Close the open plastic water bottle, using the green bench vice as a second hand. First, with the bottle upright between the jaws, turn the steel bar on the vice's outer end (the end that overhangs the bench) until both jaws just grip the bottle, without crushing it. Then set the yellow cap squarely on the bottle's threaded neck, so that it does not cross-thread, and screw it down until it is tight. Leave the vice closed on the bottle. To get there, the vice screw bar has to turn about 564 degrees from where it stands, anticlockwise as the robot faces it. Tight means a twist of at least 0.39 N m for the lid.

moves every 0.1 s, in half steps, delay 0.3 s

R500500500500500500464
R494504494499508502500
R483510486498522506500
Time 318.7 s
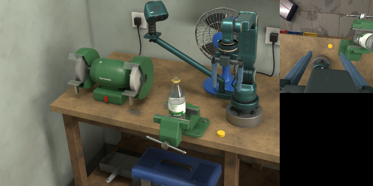C530 R563714614500600500411500545080

R469520473497540510500
R455526463495556515500
R445532455494568519500
R442534452493574521500
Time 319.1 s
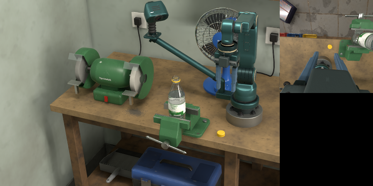C530 R562715613498600500414499551044

R437534453491576520500
R434534456491576520500
R427534460491576520500
R422534462493576521500
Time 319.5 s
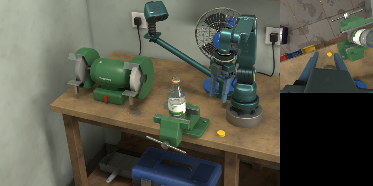C530 R553720606488599500441493580044

R417534465493576521500
R412534468493576521500
R410532471491574520500
R410532473491574520500
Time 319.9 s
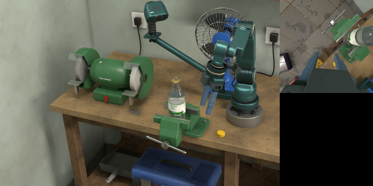C530 R538727598475597505488492599044

R419528478492564518500
R436522484495552515500
R459514489497534510500
R479506493
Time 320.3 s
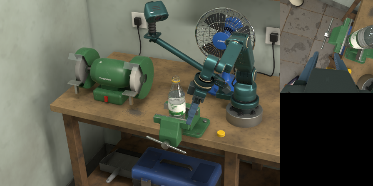C530 R525732594469594512527496596044

hold
R498500499499500502500
hold
hold
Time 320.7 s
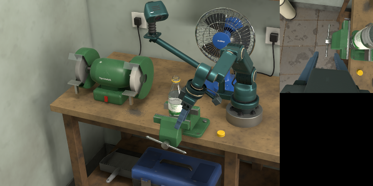C530 R518734592467593517545500589044

hold
R502528501504500508460
R501558503508500515460
R503590505512500523471
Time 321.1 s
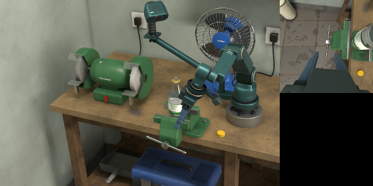C530 R518734592466593517545500589044

R503604505514500528500
R498606506512498527500
R491598508511498525500
R489590509510500522500
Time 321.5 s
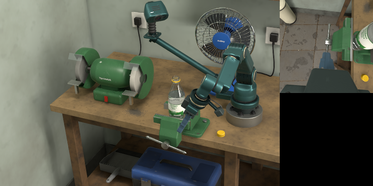C530 R518744593458588521545500589000

R487586508512500523500
R479582512511500525500
R468576515512500527500
R457564522512500527500
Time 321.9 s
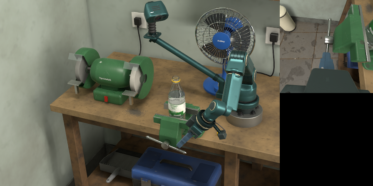C530 R517761594446579528545500589000

R457540524511500525500
R480496510503500509500
R509450497495500490500
R528410486487500475500
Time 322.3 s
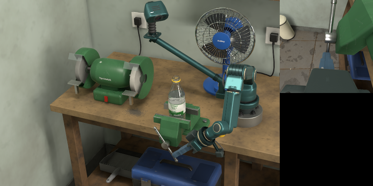C530 R512773597434567533545500589000

R527390488484500465500
R507382498481500462500
R487382508481500460500
R467386517482500463500
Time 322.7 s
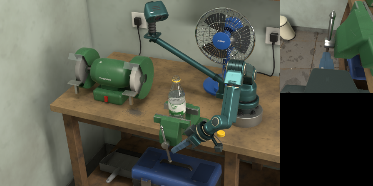C530 R512764596437571531545500589000

R458396520484500465500
R450420526488500473500
R445448528490498478500
R440470531495498484500
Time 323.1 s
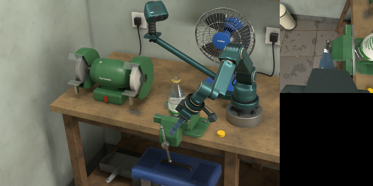C530 R510744598455587522545500589000

R440500529495500488500
R445530527
R455558521499500497500
R468570515
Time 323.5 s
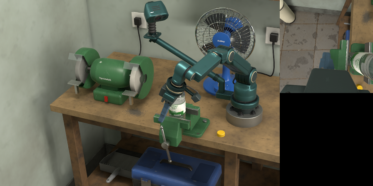C530 R501735603467593517545500589000

R501558498
R536538480501500504500
R565516466503500509500
R577508462506500514500
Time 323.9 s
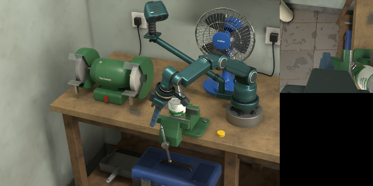C530 R494746606470594516545499589000

R584516460509500518500
R581528463512500523500
R572546466513500525500
R559560473512500527500
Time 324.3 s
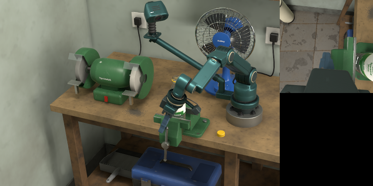C530 R503748601464592518545500589000

R542576480513500525500
R525586489513500525500
R502590501513500525500
R480588510512500527500
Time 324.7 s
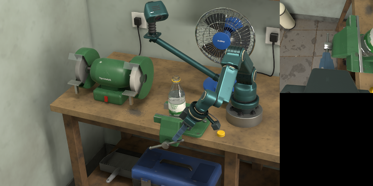C530 R514755596450583525545500589000

R462574521514500530500
R452556527514500530500
R460536521510498522500
R475518513
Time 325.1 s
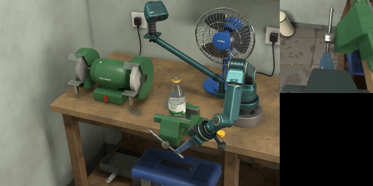C530 R514771597436570533545500589000

hold
R496500501500500500500
R498500499
hold
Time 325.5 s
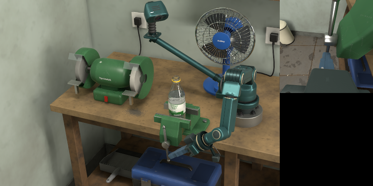C530 R509775599430562535545500590000

hold
R515470492495500490500
R530438484490500480500
R535404482484500470500
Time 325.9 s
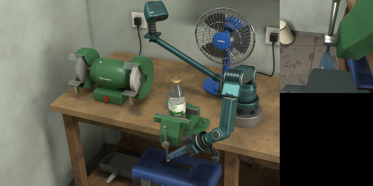C530 R508775599430562535545500589000

R527390488484500465500
R507382498482500463500
R487382508482500463500
R469388517482500463500
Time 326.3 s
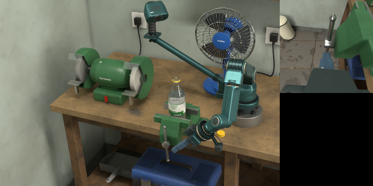C530 R513764597438572531545500589000

R459396523484500465500
R450420526486500470500
R440446529490498478500
R435472532493498483500
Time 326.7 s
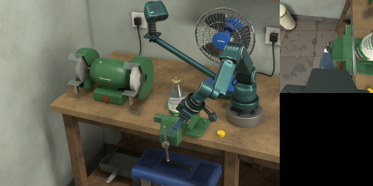C530 R510745598455587522545501589000

R438504530
R445536527498500493500
R458562520
R473570512
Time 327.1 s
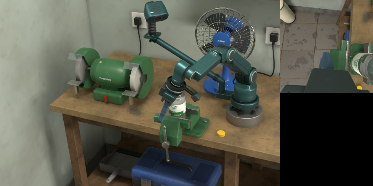C530 R501735603468593516545500589000

R508554496501500503500
R543532478501500504500
R570514464503500511500
R580508460507500517500
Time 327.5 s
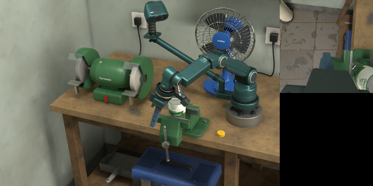C530 R494745607470594516545499589000

R579516462510500520500
R577530464512500523500
R567548469511500525500
R557564472513500525500
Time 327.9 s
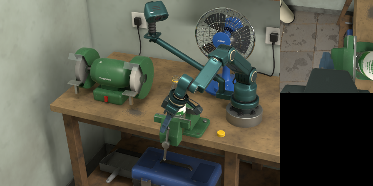C530 R505748601463591518545500589000

R540578481513500525500
R520586492513500525500
R494590504512500527500
R474586515512500527500
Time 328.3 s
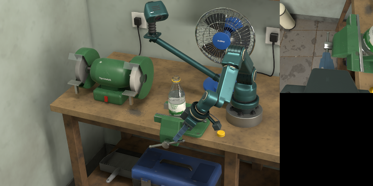C530 R515756596450583525545500589000

R459572523514500530500
R455548523513500525500
R477502512505500510500
R508454496495500490500
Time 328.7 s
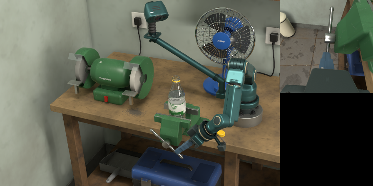C530 R513771598436569532545500589000

R525410487487500475500
R525390487484500465500
R507382498482500463500
R487382508481500462500
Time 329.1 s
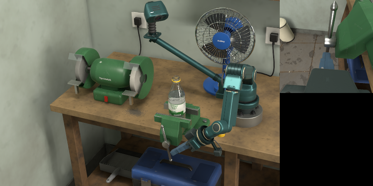C530 R512769599434568533545500589000

R467386517482500463500
R455394521484500465500
R445420528486498470500
R437446532488498477500
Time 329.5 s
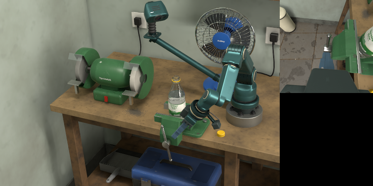C530 R512749598451583525545501589000

R435478534493498483500
R438512530495500490500
R448546525498500493500
R460566519
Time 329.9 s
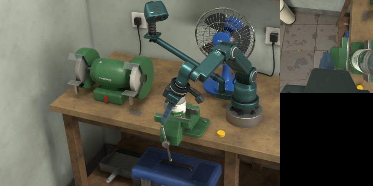C530 R503736603466593517545501589000

R480566508
R518548491501500503500
R550526474502500507500
R573510462506500513500
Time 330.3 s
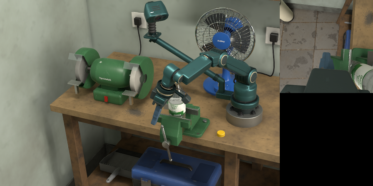C530 R495743607470594515545500589000

R579508462509500518500
R582522461510500520500
R574534465512500523500
R565550468511500525500
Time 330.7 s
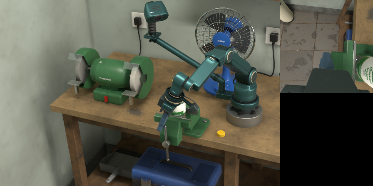C530 R502747603466592518545500589000

R554566475511500525500
R537578482511500525500
R517586493513500525500
R494588504512500527500
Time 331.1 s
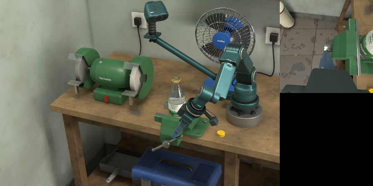C530 R514753598453585524545500589000

R474584515512500527500
R459570523512500527500
R457550522512500523500
R470530516
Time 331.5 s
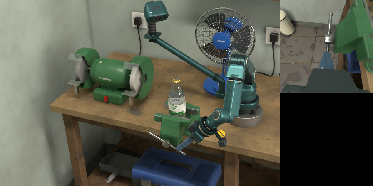C530 R515768597438572531545500589000

hold
R493502502
hold
hold
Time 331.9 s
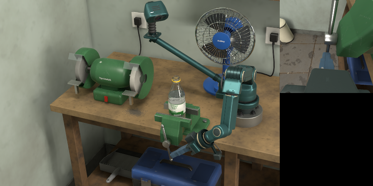C530 R510775600432564535545500589000

hold
hold
R497500501501500503500
R495500503503500505500
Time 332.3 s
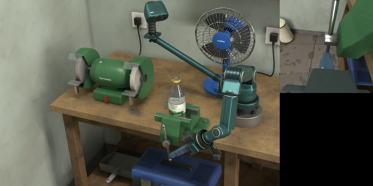C530 R510775600432564535545500589000

R492500504502500507500
R490500505502500507500
R490500505503500505500
R490500505504500506500
R492500506503500505500
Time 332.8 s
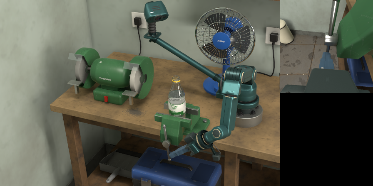C530 R509775600430563535545500589000

R492500504503500505500
R492500504503500505500
R492500504503500505500
R492500504
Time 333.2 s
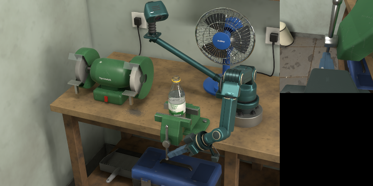C530 R508775601428560536545500589000

R492500504501500503500
R494500504501500503500
hold
hold
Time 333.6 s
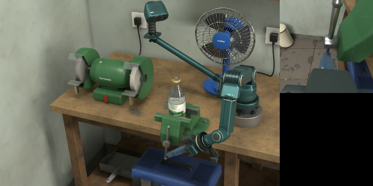C530 R507775602427558537545500589000

hold
R502496501
R517482493
R537464482
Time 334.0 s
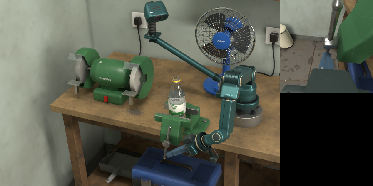C530 R507775602426557537545500589000

R559446475494504492500
R574438473487510481500
R583438478476520465500
R586442486467528452500
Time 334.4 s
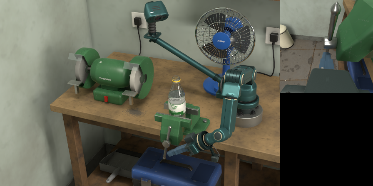C530 R509773601426557537545500589000

R590448495461534444500
R595452505458536442500
R602464529461542450500
R606476557469548461500
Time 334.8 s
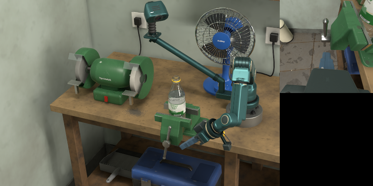C530 R522762597440572536553503585000

R603494585479550472500
R595508602490550486500
R588516612497548495500
R580520610501546498500
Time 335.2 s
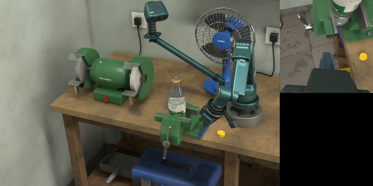C530 R539755601472592526572502570000

R566518595501538498500
R550514573503530499500
R530508545
hold
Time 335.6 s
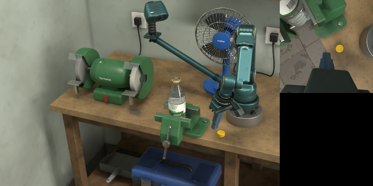C530 R554757618485595526588501547000

hold
hold
hold
R500518500500500500540
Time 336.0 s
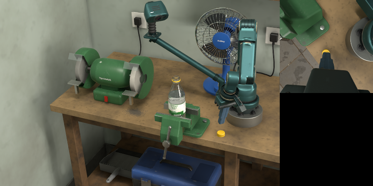C530 R561758627489595529593500536000

R498534499500500500540
R498546499500500500537
R498546499
R500542500
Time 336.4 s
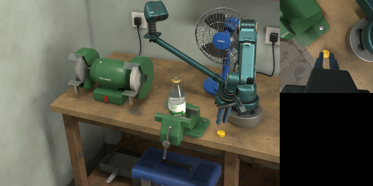C530 R561760627489595529594500535031

R500538500
R500534500
R500530500
R500520500
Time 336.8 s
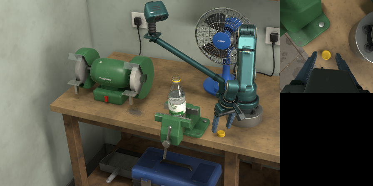C530 R561768627489595529594500535053

hold
hold
hold
R500500500500500500469
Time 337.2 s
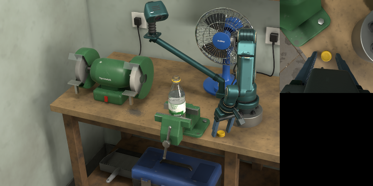C530 R561772627489595529594500535053

hold
hold
hold
R498494499
R497472497500494500500
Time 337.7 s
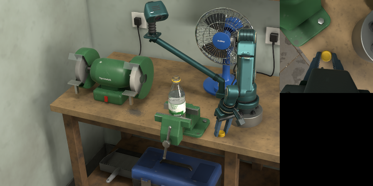C530 R561772627489595529594500535031

R493442496500486500500
R482408496500466500500
R471386499500446500500
R459376504500428500500
R450376505502416501500
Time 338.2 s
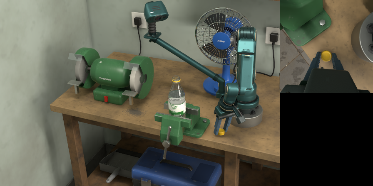C530 R560768627488595529592500538031

R447380508502408501500
R447382508501406503500
R446386510501404503500
R448388511501404503500
